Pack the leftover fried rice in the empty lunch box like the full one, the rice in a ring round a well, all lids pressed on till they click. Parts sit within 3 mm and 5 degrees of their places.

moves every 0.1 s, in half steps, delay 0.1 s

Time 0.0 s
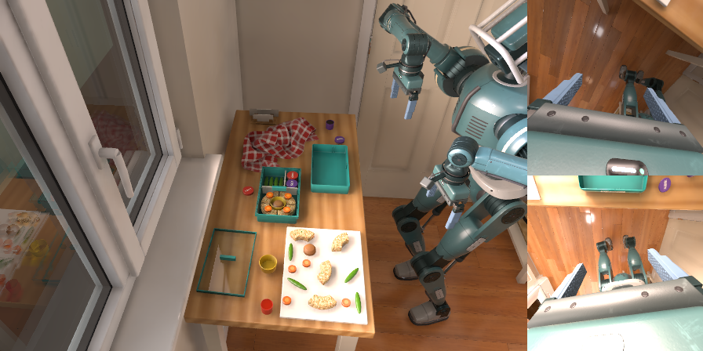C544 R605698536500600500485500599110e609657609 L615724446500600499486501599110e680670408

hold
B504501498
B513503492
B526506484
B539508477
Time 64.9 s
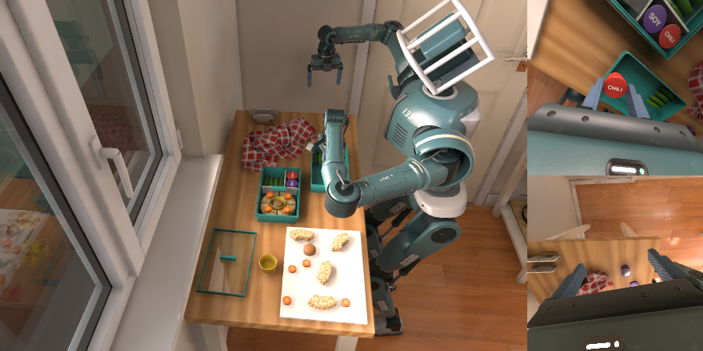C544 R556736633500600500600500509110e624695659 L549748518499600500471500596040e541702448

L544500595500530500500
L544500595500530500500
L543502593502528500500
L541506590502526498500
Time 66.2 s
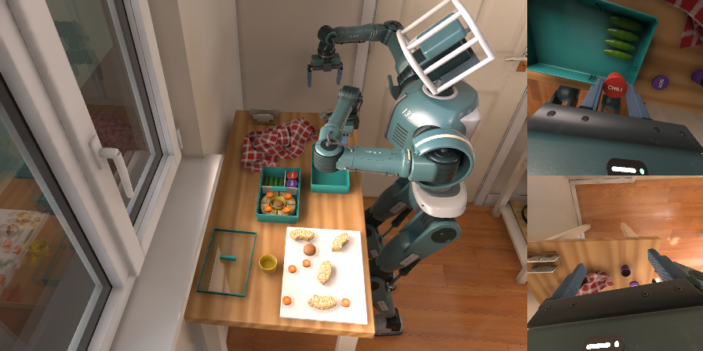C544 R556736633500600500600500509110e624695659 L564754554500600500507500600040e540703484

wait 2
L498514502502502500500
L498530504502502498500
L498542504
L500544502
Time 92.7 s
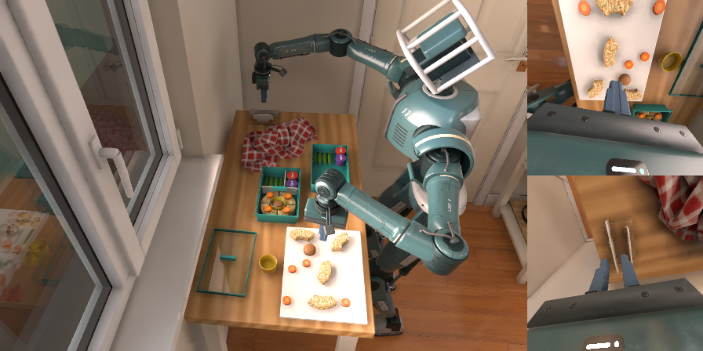C544 R493749627500600500491500400022e567689629 L534737433499600501404499527000e595699393

R498528498
hold
hold
R500500500
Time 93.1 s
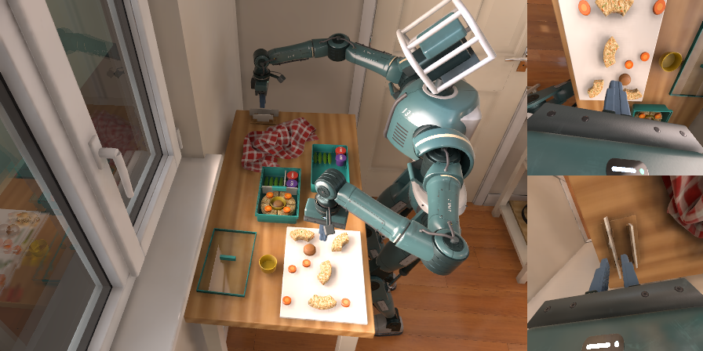C544 R492755627500600500489500401022e566692628 L534737433499600501404499527000e595699393

hold
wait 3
R502520502500500500492
R502540502
R500542502
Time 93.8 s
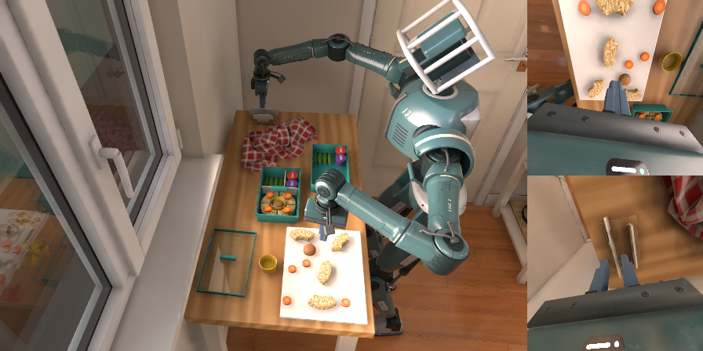C544 R492758628500600500489500401015e566694629 L534737433499600501404499527000e595699393

R500530502
R500516500
R500506500500500500486
hold
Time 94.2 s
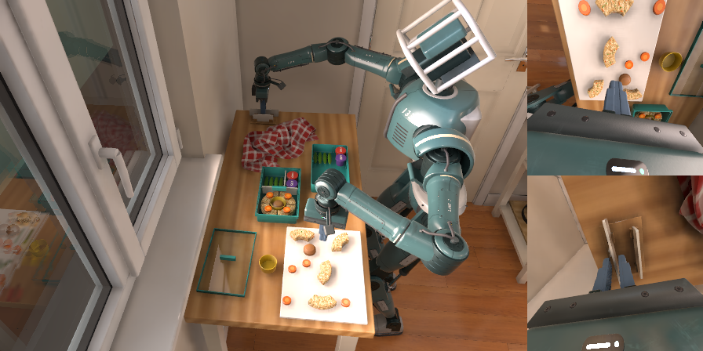C544 R492764628500600500489500401010e566696628 L534737433499600501404499527000e595699393

hold
hold
R500496500
R500484500
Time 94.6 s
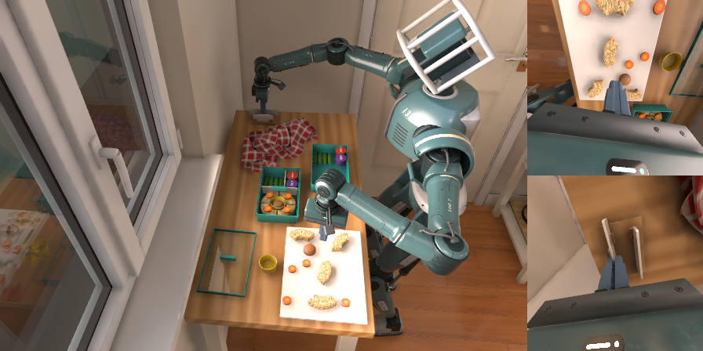C544 R492764628500600500489500401003e566696628 L534737433499600501404499527000e595699393

R500468500
R500452500
R500440500
R502426498
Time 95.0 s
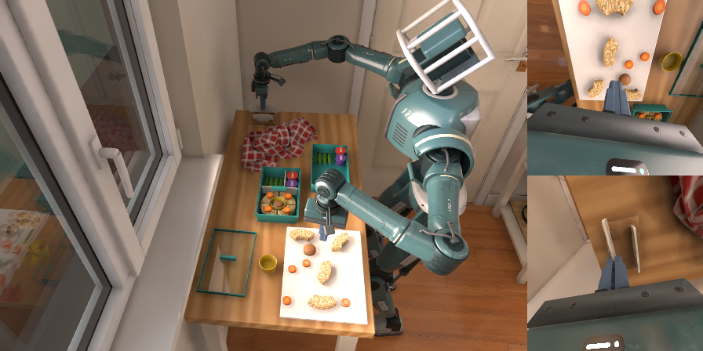C544 R492756628499600500489500401003e567692629 L534737433499600501404499527000e595699393

R505418493
R521432471
R540456447e527460525
R555480423
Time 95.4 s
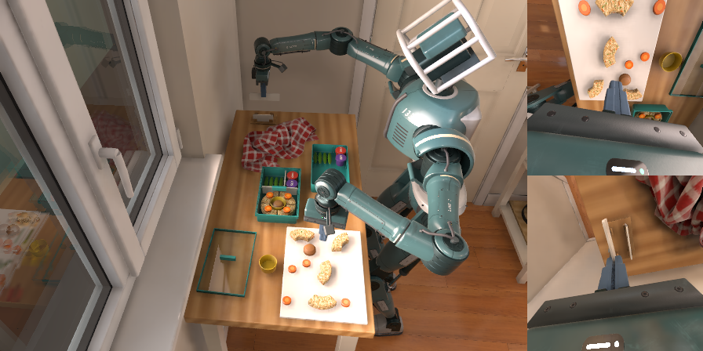C544 R494742625499600500489500401003e569686630 L534737433499600501404499527000e595699393

R567494405
R574500398
R574502398
R574502396498502498500
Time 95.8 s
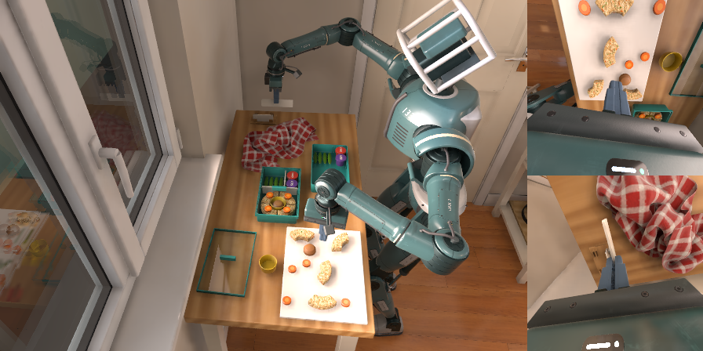C544 R510739603499600500490500401003e577679637 L534737433499600501404499527000e595698393

R574500394e501482494
R574500394e494478487
R572500397e487480479
R572500397498500500500e480482470
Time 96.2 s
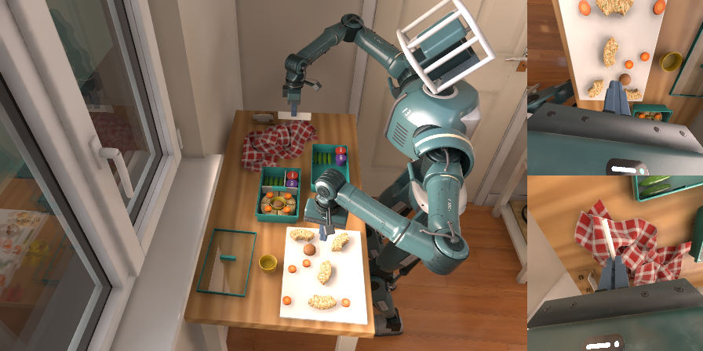C544 R527739580499600500489500401003e576675634 L534737433499600501404499527000e595698393

R572500397e475480463
R574500396e468480451
R572502397e465478442
R567506405e466480438
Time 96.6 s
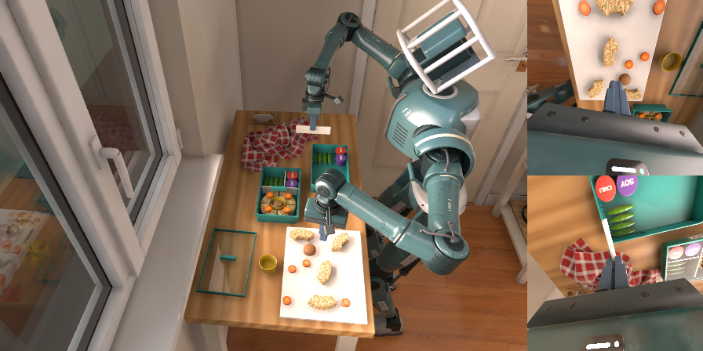C544 R543739558499600500489500401003e569670624 L534737433499600501404499527000e595698393

R557514421e469490441
R536536451e475504459
R516558480
R505562493
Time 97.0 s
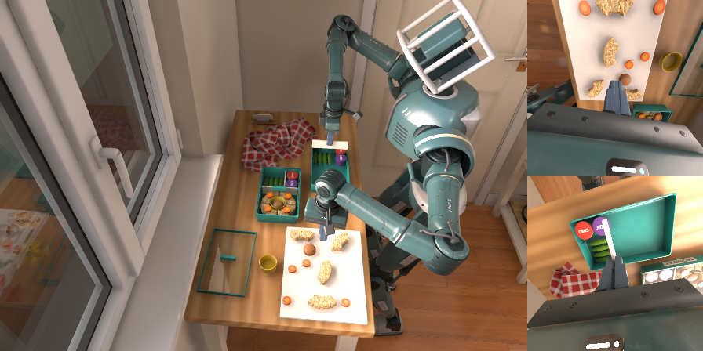C544 R553743544499600500489500401003e564669615 L534737432499600501404499527000e595698393

R500548498
R500526500
hold
hold
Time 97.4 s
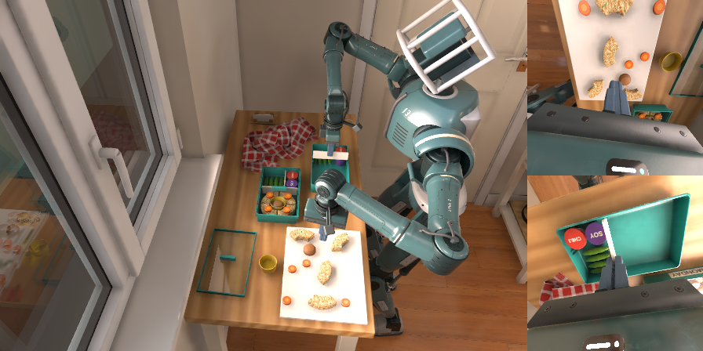C544 R554753543500600500489500401003e561674613 L534737433499600501404499527000e595698393

hold
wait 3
R500502500499498494500
R500506500499498488500
R500508502
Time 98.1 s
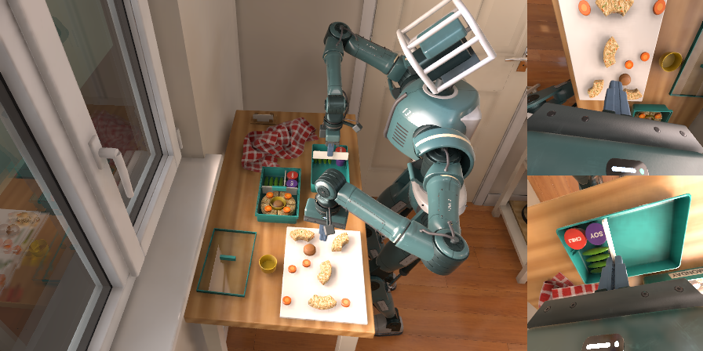C544 R553754543503600499489500401003e561675613 L534737433499600501404499527000e595698393

R500510502500500496500
R498508500
R496504500
R498506500501500506500
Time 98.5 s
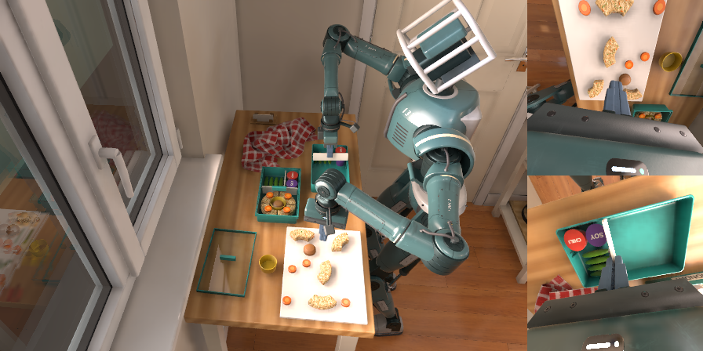C544 R553755543506600499490500401003e561677614 L534737433499600501404499527000e595698393

R500510500499500510500
R502514500
R502518500500500504500
R500530500
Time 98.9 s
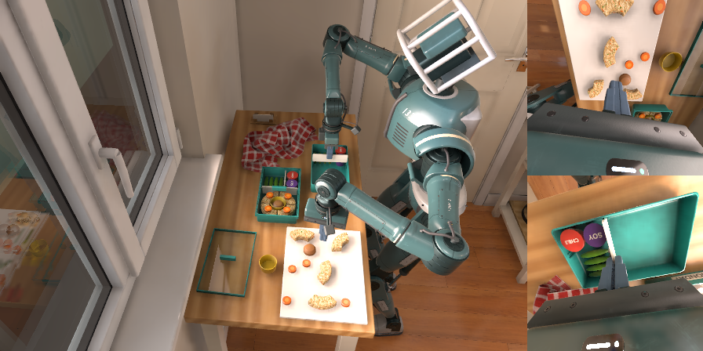C544 R553757543501600499490499401003e561677613 L534737433499600501404499527000e595698393

R500536500
R500528500
R500516500
hold
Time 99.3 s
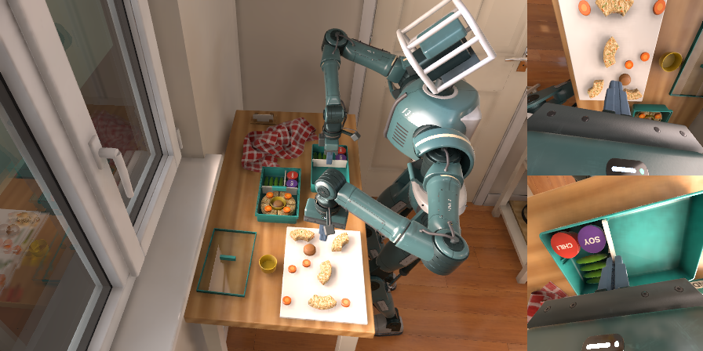C544 R553764543500600499490499401003e559680612 L534737433499600501404499527000e595698393

hold
hold
R500500500500500500510
hold
hold
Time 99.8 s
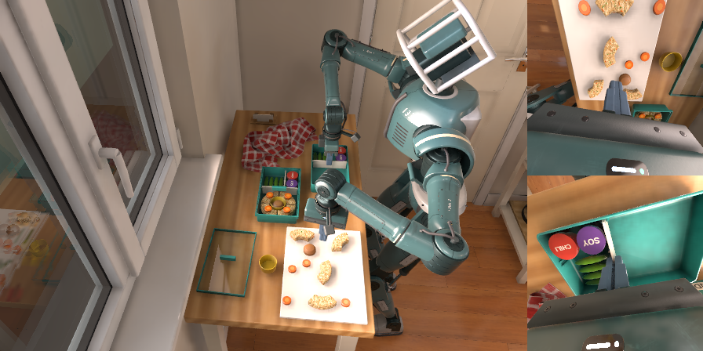C544 R553765543500600499489499401009e559680612 L534737433499600501404499527000e595698393

hold
R500496500
R500490500
R500476500
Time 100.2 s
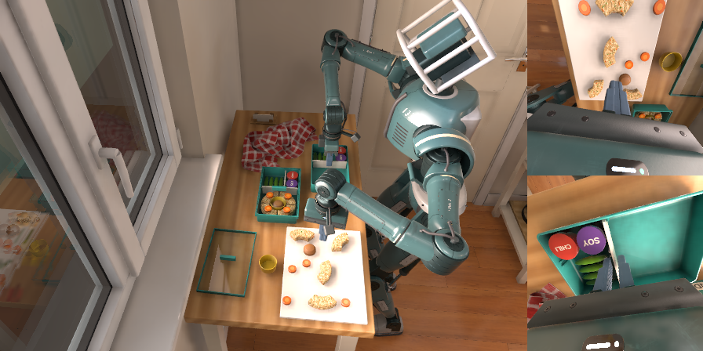C544 R553764543500600499489499401013e559680612 L534737433499600501404499527000e595698393

R500458500
R498440502e515464508
R496424502e522454512
R484430520500500498509e525468525
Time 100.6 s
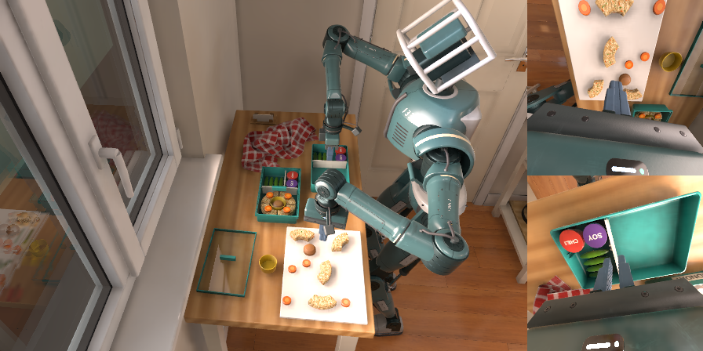C544 R553753544500600499490499401013e562673614 L534737433499600501404499527000e595698393

R461454547
R440480572
R426494589
R423500594502500500500
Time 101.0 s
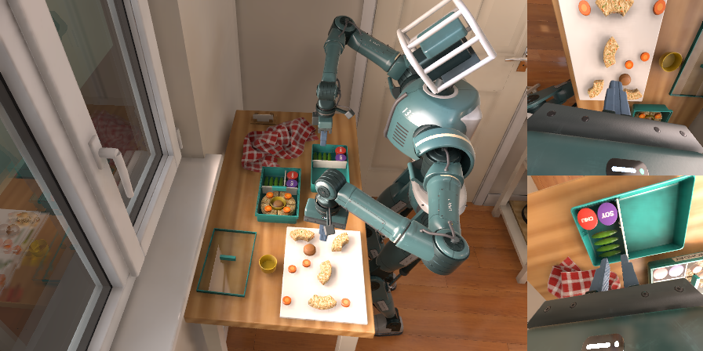C544 R543744555501600499490499401022e569673626 L534737433499600501404499527000e595698393

R423502596
R421500596
R421500596
R421502596
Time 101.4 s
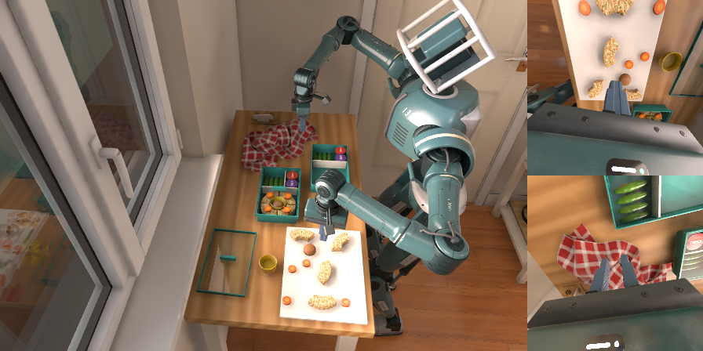C544 R526744576501600499490499401022e573678633 L534737433499600501404499527000e595698393

R419500596
R421500594502500502500
R421500594e489508489
R423500594
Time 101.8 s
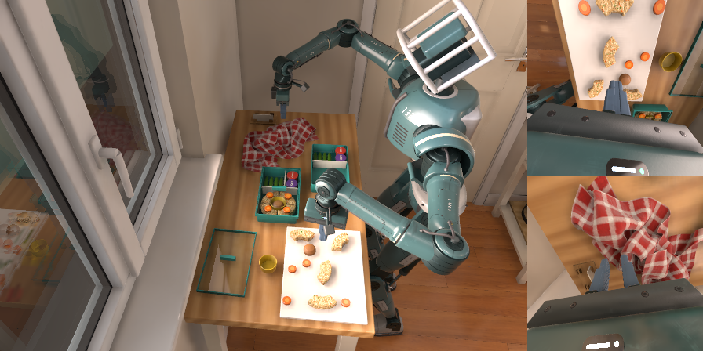C544 R511744595501600499489499401022e573681634 L534737433499600501404499527000e595698393

R422502590
R434514574
R457534547
R477548523
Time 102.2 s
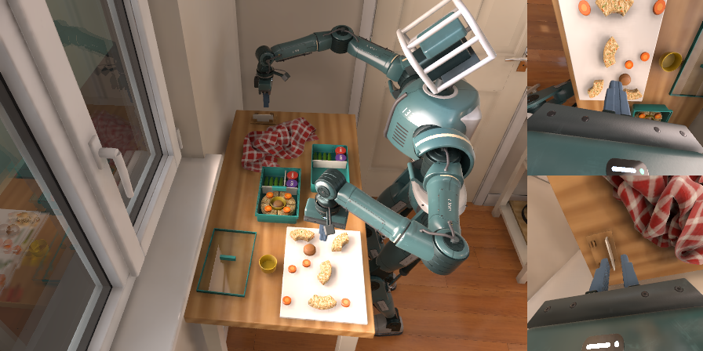C544 R494747616501600499489499401022e566687627 L534737433499600501404499527000e595698393

R491548507
R498534500
R500516498
hold
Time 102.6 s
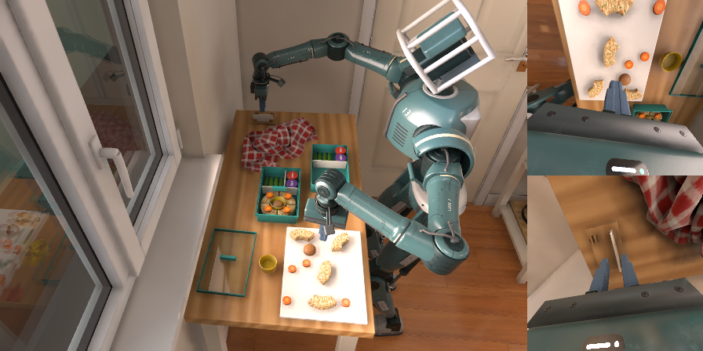C544 R492756618501600499489499401022e565691627 L534737433499600501404499527000e595698393

hold
hold
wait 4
R500514498500500500492
R500528498
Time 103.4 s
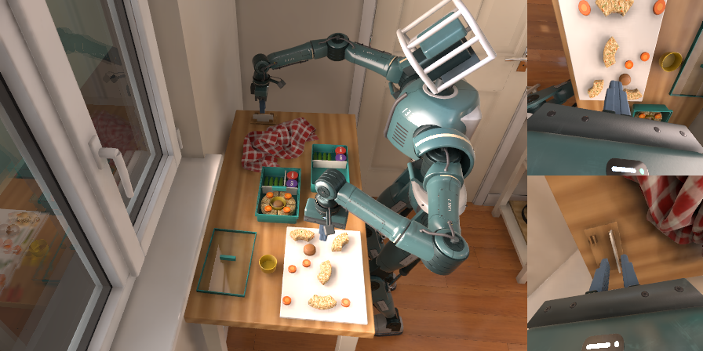C544 R492756618500600499489499401022e565691627 L534737433499600501404499527000e595698393

R502530500
R500522500500500502500
R500512500
R500504500500500500486
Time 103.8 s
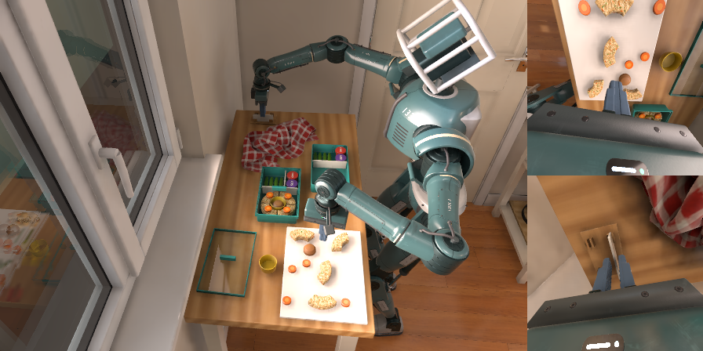C544 R492762618499600500489499401014e565694627 L534737433499600501404499527000e595698393

hold
hold
hold
R500498500
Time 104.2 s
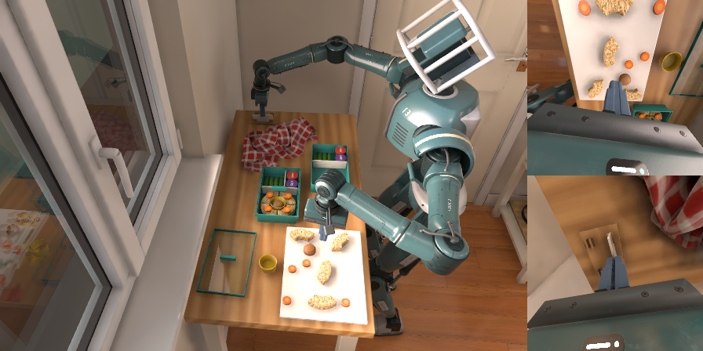C544 R492762618500600499489499401003e565694627 L534737433499600501404499527000e595698393

R500484500
R500468500
R500452500
R500440500
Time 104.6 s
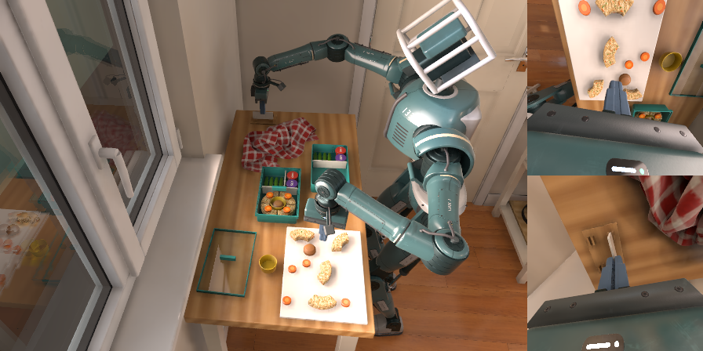C544 R492757618500600500489499401003e565692627 L534737433499600501404499527000e595698393

R502424498
R507416493500496500500
R529430474500482500500
R553458451500466498500
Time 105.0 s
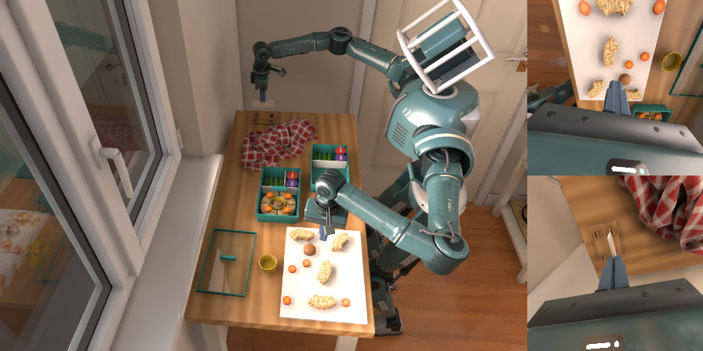C544 R493740616499600500493500400003e567685627 L534737433499600501404499527000e595698393

R572482431500450498500e539474536
R585496419498442498500e541478535
R592500414498440498500
R594502412500438498500
